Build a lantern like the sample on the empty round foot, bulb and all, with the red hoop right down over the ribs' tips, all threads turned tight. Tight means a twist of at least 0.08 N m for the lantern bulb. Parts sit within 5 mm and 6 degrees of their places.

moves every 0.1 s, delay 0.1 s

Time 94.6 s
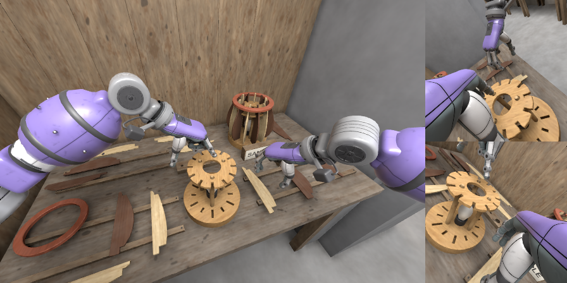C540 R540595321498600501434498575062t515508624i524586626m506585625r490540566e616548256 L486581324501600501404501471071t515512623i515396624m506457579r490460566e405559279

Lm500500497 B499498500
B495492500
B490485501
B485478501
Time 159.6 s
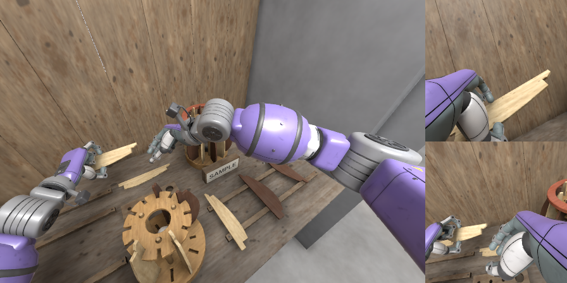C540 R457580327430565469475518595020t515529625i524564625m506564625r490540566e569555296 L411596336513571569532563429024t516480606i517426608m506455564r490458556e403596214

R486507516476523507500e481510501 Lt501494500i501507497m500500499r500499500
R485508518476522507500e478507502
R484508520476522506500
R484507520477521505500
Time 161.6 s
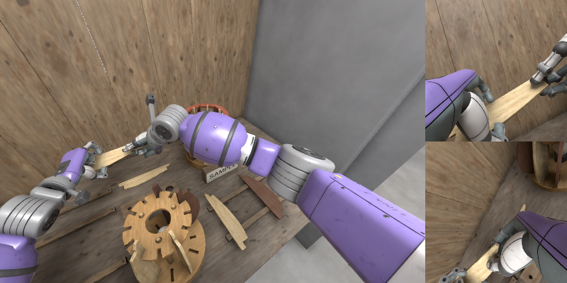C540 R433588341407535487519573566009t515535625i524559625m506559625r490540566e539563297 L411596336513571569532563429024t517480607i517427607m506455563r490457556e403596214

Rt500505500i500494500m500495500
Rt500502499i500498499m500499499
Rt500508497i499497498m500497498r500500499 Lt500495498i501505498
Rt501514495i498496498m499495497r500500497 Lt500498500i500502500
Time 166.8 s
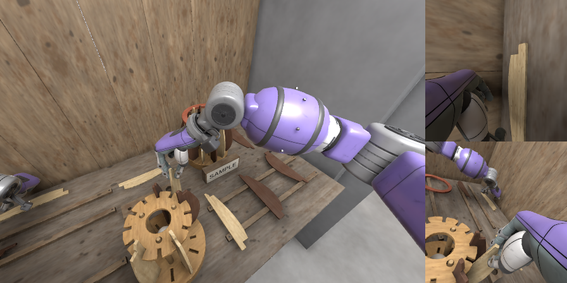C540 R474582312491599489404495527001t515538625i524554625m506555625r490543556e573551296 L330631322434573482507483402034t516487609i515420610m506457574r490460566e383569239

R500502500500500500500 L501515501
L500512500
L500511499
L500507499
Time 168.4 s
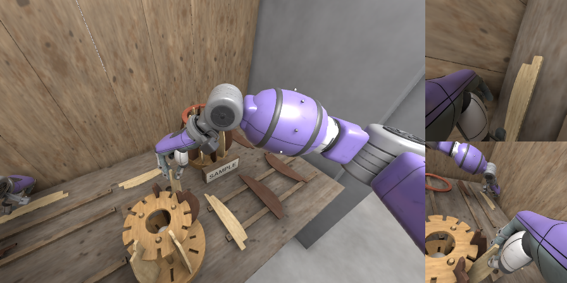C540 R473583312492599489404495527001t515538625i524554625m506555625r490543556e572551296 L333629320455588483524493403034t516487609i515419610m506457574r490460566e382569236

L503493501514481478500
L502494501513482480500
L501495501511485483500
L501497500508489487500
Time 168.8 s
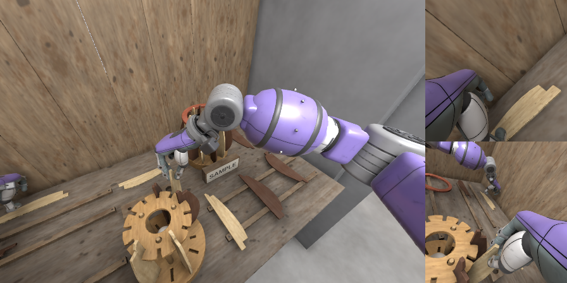C540 R473583312491599489404495527001t515538625i524554625m506555625r490543556e572551296 L336626321489599494548500412034t516487609i515419610m506457574r490460566e382569235

L501498500505493492500
hold
L500500500501499499500
L500500500
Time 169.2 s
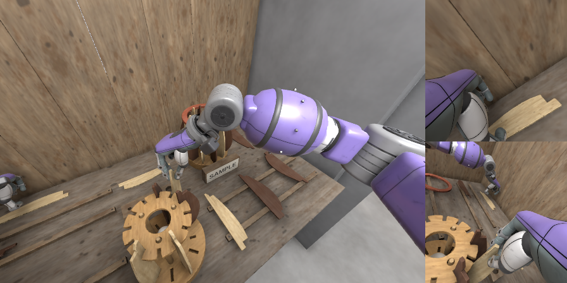C540 R473583312492599489404495527001t515538625i524554625m506555625r490543556e572551296 L337626321500600500556500417034t516487609i515419610m506457574r490460566e382569234

hold
L500501500
L500509500
L500517501
R500502501 L499522501
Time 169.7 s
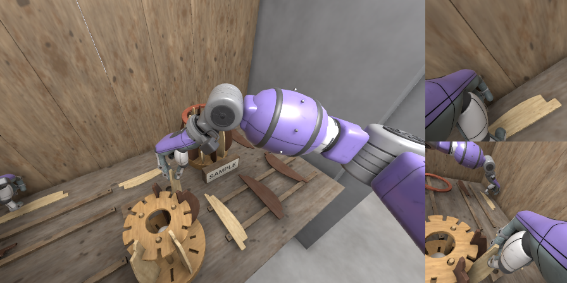C540 R473583312492599489404495527001t515538625i524554625m506555625r490543556e572551296 L337626321500600500556500417034t516487609i515419610m506457574r490460566e382570234

R500504501 L499521501500501500500
R500506500 L500518500
R500505499 L500514500
R500503500 L500512500
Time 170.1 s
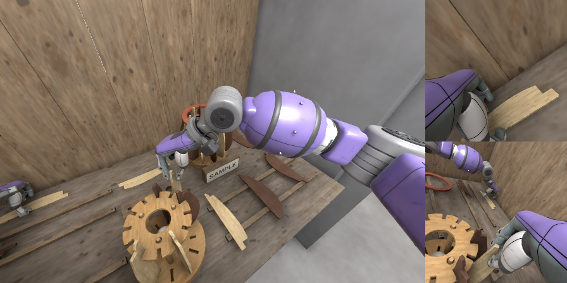C540 R473584312492599489404495527001t515538625i524554625m506555625r490543556e572552296 L336636322500600500555500417034t516487609i515419610m506457574r490460566e385574237

L500512500t501498497i501503497
L500508500t501496497i501505497
L500504501t501495498i501505498
L500502500t500495499i500504499
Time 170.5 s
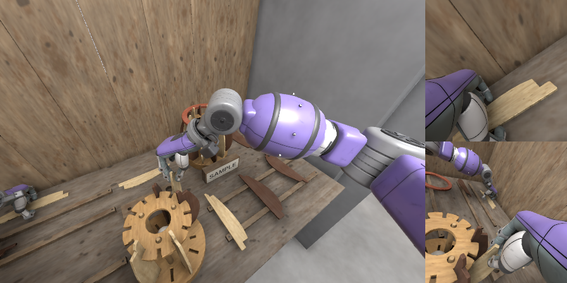C540 R473585312492599489404495527001t515538625i524554625m506555625r490543556e572552296 L336641322500600500555500417030t516484607i516422608m506457574r490460566e387575239

Lt500495500i500505500
Li500502500
Lt500499500
Lt500498499i500503499m500500498r500500498
Lm500500497r500500497
L500498500t500496499i500504499m500500497
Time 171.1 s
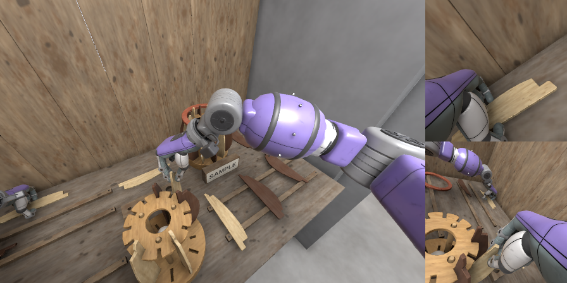C540 R473585312492599489404495527001t515538625i524554625m506555625r490543556e572552296 L336641322500600500555500417025t516481607i516426608m506457573r490460566e387576239

L500494500m500500497r500500497
L500492500m500500497r500500497
L500492500i501504499m500500497
L500495500t501495499i501505499m500500497r500499498
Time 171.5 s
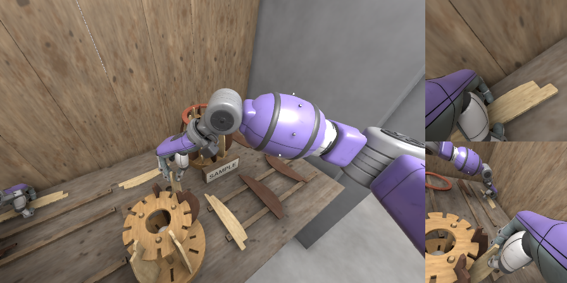C540 R473585312492599489404495527001t515538625i524554625m506555625r490543556e572552296 L337639322500600500555500417024t516480606i516426607m506456569r490460561e386575238

hold
Lt501494498i501506498m500500497r500499497
Lt501493498i501507498
R500500499501500500500 L500497500
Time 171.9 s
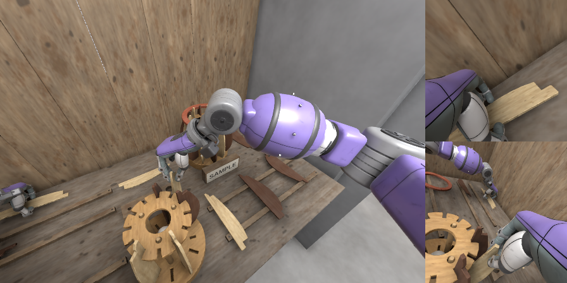C540 R473585312492599489404495527001t515538625i524554625m506555625r490543556e572552296 L337638322500600500555500417024t517480607i517426608m506456566r490458559e386574238

R499501493504500499500 L501487500t500493498m500499498r500499498
R498501487507500498500e501495501 L504476499500502500500
R497502485508500498500e500495501 L516468495500510498500
R497503487507500499500e499498501 L530466491501518497500
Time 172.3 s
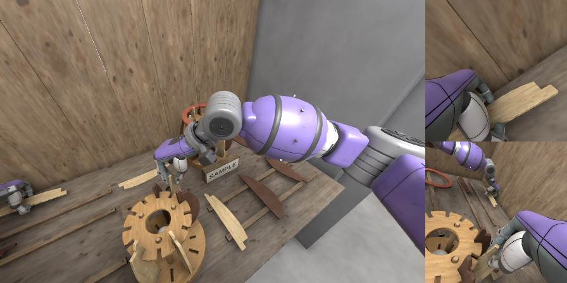C540 R473585310493600495404495527001t515538625i524554625m506555625r490543556e572551296 L337633322500600500554500416024t517480607i517426608m506456563r490458556e384572235

R498504491505500500500 L542467488502524497500
R499506495t502512496i498494498m500495498 L548469487502528496500
R500504498501500500500t501504499i499498499m500498499 L551469487503531496500
R500501500t500499500i500501500m500501500 L549471487504531497500
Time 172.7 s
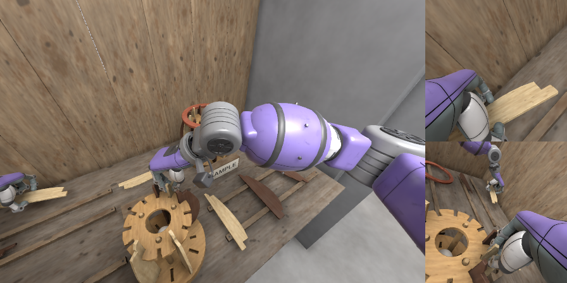C540 R472587306494600502404493527001t515538625i524554625m506555625r490543556e573552296 L354618317504600502523501403024t517480607i517426608m506455563r490457556e378563221

Rt500499500 L547472486505531497500
Rt500498500i500502500m500502500 L545472487506530498500
R500499501t500498500i500502500m500503500 L544473487507530498500
R500496501t500495500i500506500m500506500r500499502 L543474487508530499500
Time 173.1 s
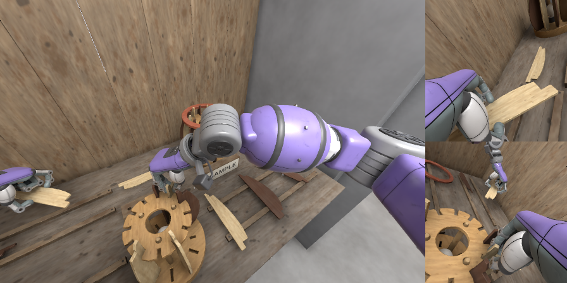C540 R472588306494600503404493527005t515536625i524556626m506557626r490543556e573552296 L375605311508599506477508403024t517480607i517426608m506455563r490457556e377561213

R500487500r500499505 L543474488509530499500
R500478500t500499500i500501500m500501500r500499505 L542474488509530499500
R499472501500498502500t500497500i500504500m500503500r500499506 L541475488510530500500
R497469502500495506500i500503500r500499505 L541475488511530500500
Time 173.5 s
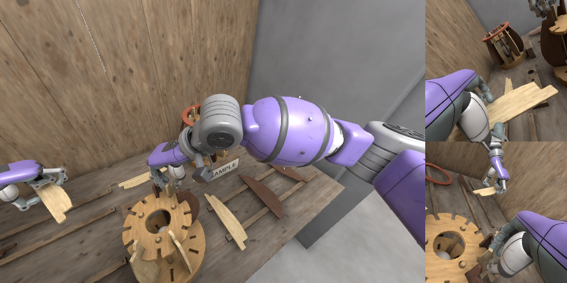C540 R472582306494600503404493527015t515532625i524561626m506562626r490542560e572549297 L394594306513598514438519424024t517480607i517426608m506455563r490457556e379565211

R496469505501490513500r500499504 L539476488511529499500
R495469508501485519500 L539476489512529498500e499499509
R495469510501482523500 L539477489513529498500
R496468511501482524500 L538477489513528499500
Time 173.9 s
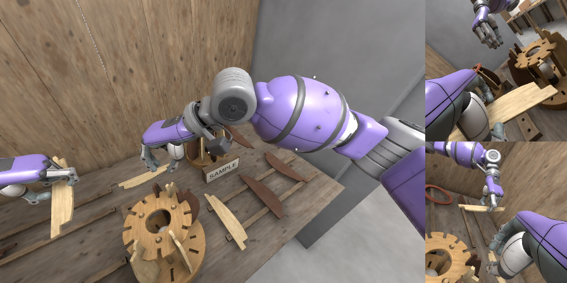C540 R470568308475597501404476512020t515530625i524564626m506564626r490540565e575548296 L412583301521595524412529463024t517480607i517426608m506455563r490457556e379565214

R496468511501482525500 L538477490513528498500
R494470510501482525500 L536478490512528497500
R490474509501481525500 L535478490513527497500
R486480507501481525500 L533480491512525497500
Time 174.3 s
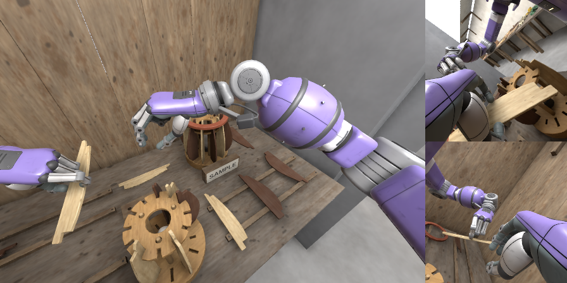C540 R466554312443582492420442487020t515529625i524564626m506564626r490540565e573559294 L429573297535589530406534508024t517480607i517426608m506455563r490457556e378564221

R481488505501482523500 L526484493509520497500e500496520
R479494504501484520500 L517489496507513498500e500498514
R481498502501488515500 L508494498504507499500
R486501500500492509500 L502498499
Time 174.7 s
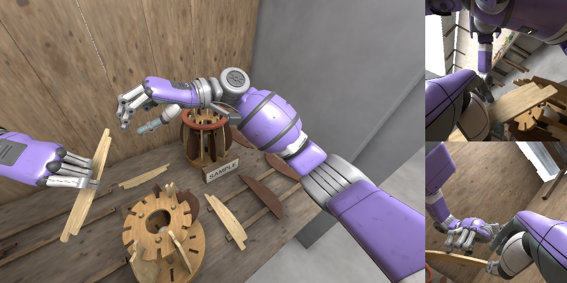C540 R458546314423558474450419468020t515529625i524564626m506564626r490540565e555569294 L441566293546583530415533541024t517480607i517426608m506455563r490457556e378562229

R493500500500496505500 L500500499500500499500
hold
hold
hold
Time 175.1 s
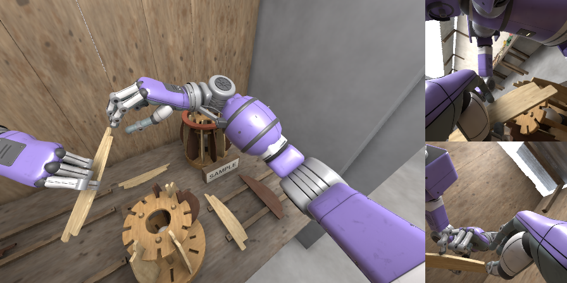C540 R454546314420550468461415464020t515529625i524564626m506564626r490540565e548570294 L442565293548582530416533543024t517480607i517426608m506455563r490457556e378562230

R494504497501499499500 L500500501
R487508495
R485511494
R486512494500500499500t500505500i500497500m500497500
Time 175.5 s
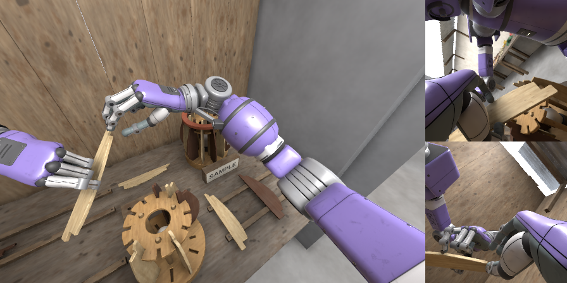C540 R452547313421551467461416463020t515529625i524564626m506564626r490540565e546570293 L442565293548582530416533543024t517480607i517426608m506455563r490457556e378562230

R487510495t500507500i500494500m500494500
R489508496t500507500
R494505498t500507500i500494500m500494500
R498502499t500506500i500494500m500494500
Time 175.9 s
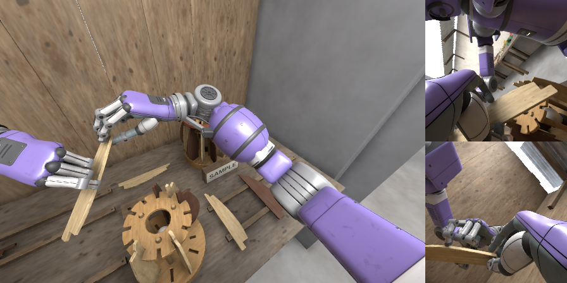C540 R446552311421552467460416463009t515535625i524559626m506559626r490540565e542572292 L442565293548582530416533543024t517480607i517426608m506455563r490457556e378562230

Rt500506500i500494500m500494500
Rt500505499i500498499m500498499
Rt501511496i499497498m500497497
Rt502516494i498495497m500495496r500500497 Lt499495499i500506498
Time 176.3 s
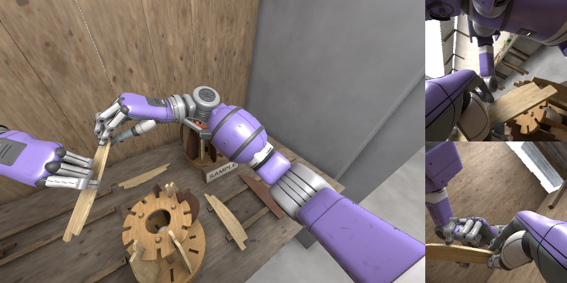C540 R446552310421552468460416463003t515538626i524555626m506556627r490540565e542573292 L442565293548582530416533543024t518480607i517426608m506455563r490457556e378562230

Rt502518493i498492497m499492496 Lt500498500i500502500
Rt502516494r500500497 L500499500t500501500i500499500
Rr500500497
Lt499503500i500497500
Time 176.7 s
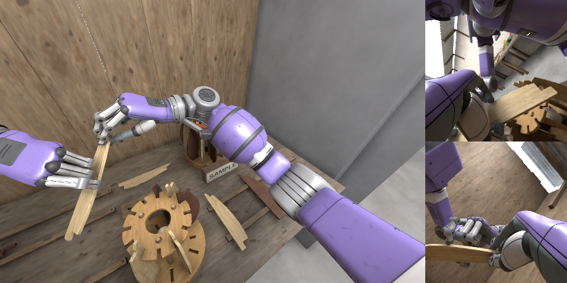C540 R446552310421552468460416463001t515540625i524556626m506557626r490540563e542573292 L442565293548582530416533543024t517480607i516426608m506455563r490457556e378562230

Rr500500497 Lt500503500i500497500
Lt499506503i499494503m500501503r500501502
Rm500492496r500501497 Lt499505504m500500506r500501505
Lm500500506r500503506
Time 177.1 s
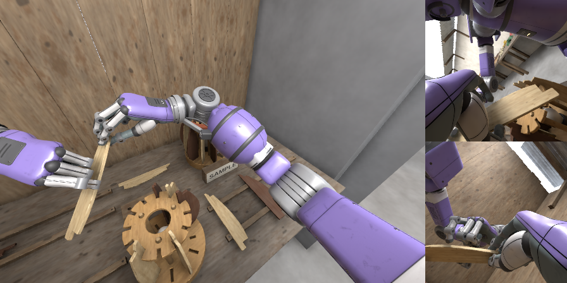C540 R446552310421552468460416463001t514540625i524556626m506557626r490540559e542573292 L442565293548582530416533543030t517484607i516422609m506456564r490458556e378562230

Lt499501501i499499501m500500506r500502506
Rr500501499 Lm500501505r500501505
Lm500501504
L499499499
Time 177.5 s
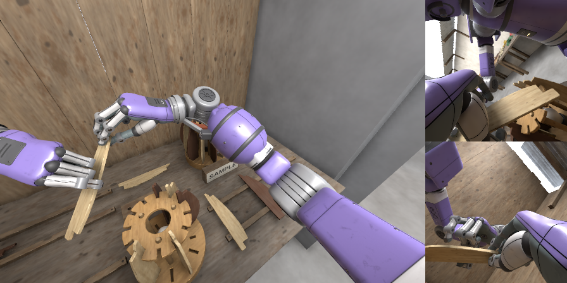C540 R446552310421552468460416463001t514540625i524556626m506557625r490542557e542573292 L442565293548582530416533543035t515487610i515419611m506456572r490460564e378562230

Rr500501499 L495491496r500500501
R500500500501500500500 L489484493499499500500
R501496501506502499500e506493503 L479486491496494500500
R502492502512504498500e511488506 L470493488493488501500t500503504i500497504
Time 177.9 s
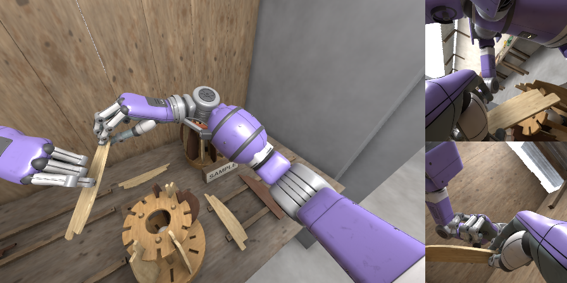C540 R446552310421552468460416463001t514540625i524556626m506557625r490543556e542573292 L440561291548583530416533542034t515487610i515419611m506457574r490460566e377560229

R504488502519506497500 L462503486489481501500t500506510i500493511
R505486503524508496500 L455512485485476501500t500507511
R505483503526509496500 L451516486484473501500
R505484504526508496500 L451518487484471502500
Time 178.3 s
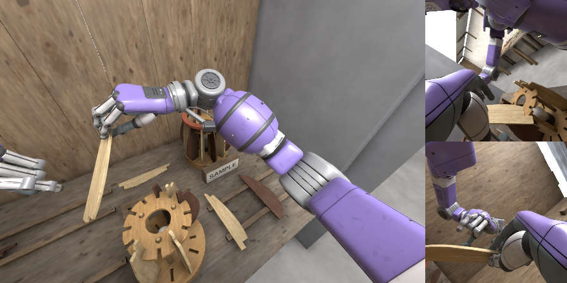C540 R447548313422561490452431446001t514540625i524556626m506557625r490543556e548567295 L423562286539588528408537513044t515493619i515412621m506457574r490460566e379566217

R506488504526506495500 L452520488485471503500
R508491504527504493500e516474507 L453522489486472502500
R510494504527502491500e515472507 L454524491487471502500
R512499504526500489500 L454527492487470503500
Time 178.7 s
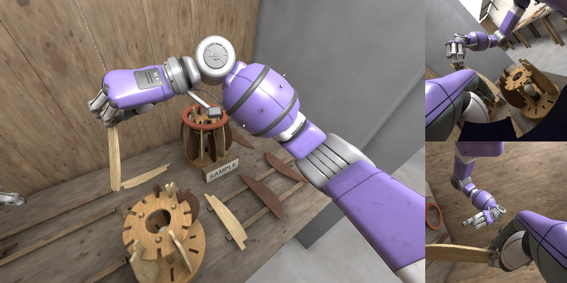C540 R450543316427565524442461429001t515540625i524556626m506556625r490543556e555557299 L401571280526594522412533465045t515494622i515412622m506457574r490460566e384573206

R515505504524496487500 L455529493487470503500
R518509503523491486500 L455529493488470502500t499500500
R521516501519487486500 L456530494488471502500
R525522500516483485500 L455532495488470503500
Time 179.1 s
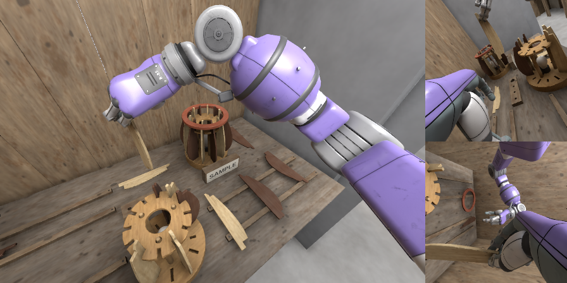C540 R457544318437564545443502418001t515540625i524556626m506556625r490543556e560547300 L381583276516598513437520425045t515495622i515412622m506457574r490460566e387575198

R528528496510478486500 L455532496489470503500
R531532492504475488500 L455534495489469503500
R533533489498474492500 L456534496490469503500
R534534485494473496500e512515494 L454534496490469503500e498496499
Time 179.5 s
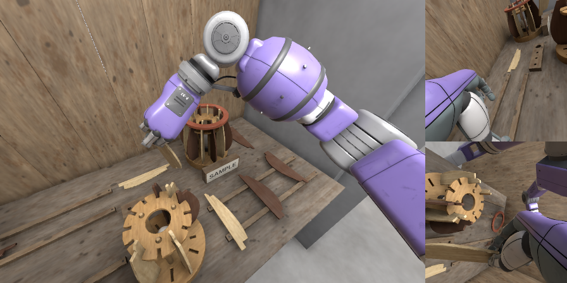C540 R469556316437569536474525407001t515540625i524556626m506556625r490543556e563548299 L361597273510600501476504403045t514495622i515412622m506457574r490460566e389575195

R533533481490474500500 L454533495490470502500
R534532479486475502500 L453533494491470503500
R534529476483478505500 L455530495491472503500
R531525475482481507500 L459527495492474503500
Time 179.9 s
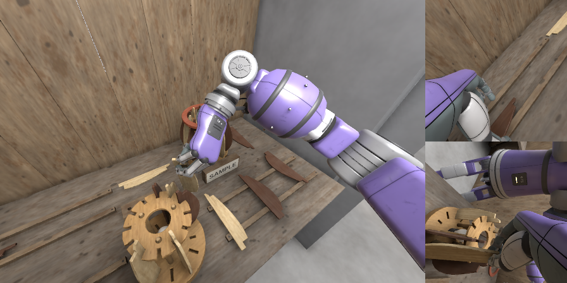C540 R484571307430572500513513402001t515540625i524556626m506556625r490543556e569556296 L341611270509599491522489403045t514495622i515412622m506457574r490460566e387573197

R524520479485485507500 L468520496494480503500
R517515485489489505500 L477514497496486502500
R509508491494494502500t506515494m499488494 L488508499
Rt507514495m499488494 L497503500499498501500
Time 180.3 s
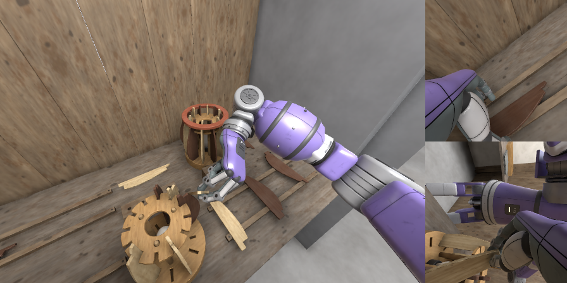C540 R495579297427561470535495406002t512541624i524555625m506561627r490543556e573566290 L326620268511598484551481416045t514495622i515412622m506457574r490460566e384571202

R500500499499500500500
Rt509514495m499487494
R500500500500500500500
R502498502505501501500
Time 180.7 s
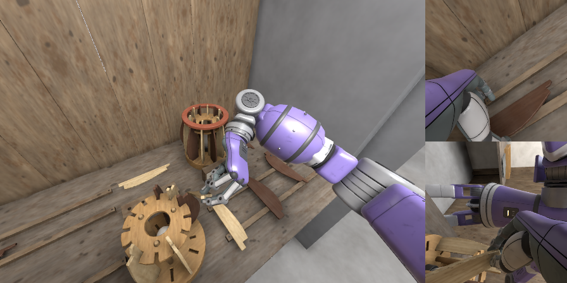C540 R495579296427560468536494407002t511541624i524555625m506561628r490543556e573567290 L326621268511598484552480417045t514495622i515412622m506457574r490460566e384571203

R505496505509502503500
R507495507512502504500m499485492e514492497
R508494509513503504500
R508493509514503504500t506515495i498492497m499489494
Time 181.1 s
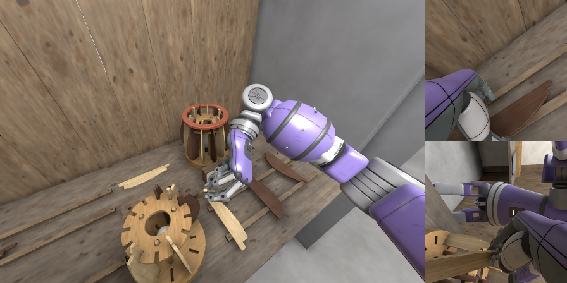C540 R497578299424561477534507406002t514540624i524556626m506558626r490543556e577565289 L326621268511598484552480417045t514495622i515412622m506457574r490460566e384571203

R508494509514503504500
R507494509513503505500m500492497
R508494509513503505500
R507495508512503504500t503517494m500495498
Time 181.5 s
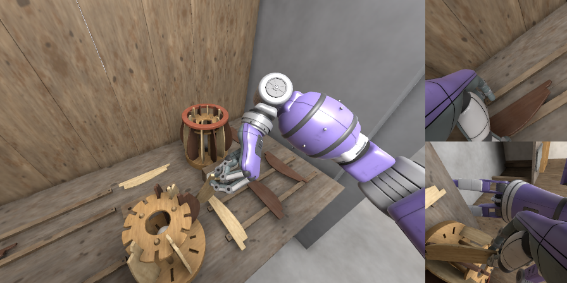C540 R501575303419558493528529408001t517539625i524556626m505554624r490543556e583563287 L326621268511598484552480417045t514495622i515412622m506457574r490460566e384571203

R506496506510503503500
R503498504
R501499501501500500500t501517494
hold
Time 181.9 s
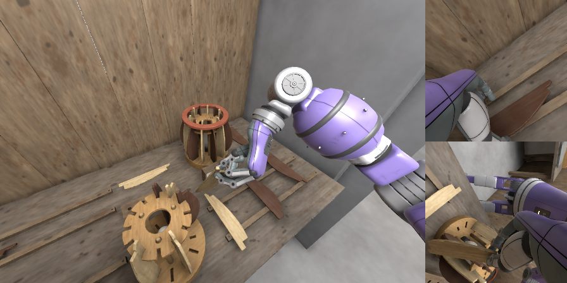C540 R503574307416555505523543413001t517539625i524556626m506554625r490543556e588562285 L326621268511598484552481417045t514495622i515412622m506457574r490460566e384571203

R499500500
Re503497500
Re508488500
Rt500517494e512479501
